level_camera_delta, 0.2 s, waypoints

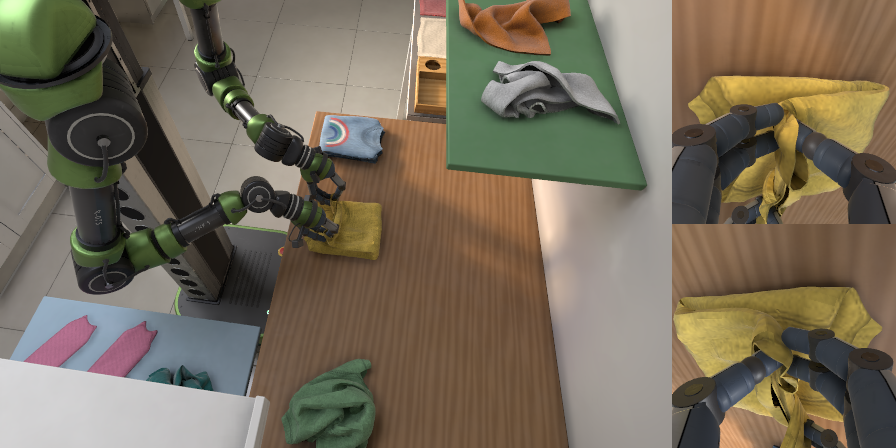R -26 910 514, 39 92 7, -90 36 23, 0, tips 0 -7 143, 12 7 145, -12 7 145. L -9 910 629, 35 92 -17, 93 -36 -3, 0, tips 0 7 143, 12 -9 145, -12 -9 145. Base. Camera 1766, 0 86 51, 100 0 0

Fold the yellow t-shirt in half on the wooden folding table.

R495506501500500500500t500504498i500496498m500496498 L495505501500500500500t500495498i500504499m500504498 B500500500
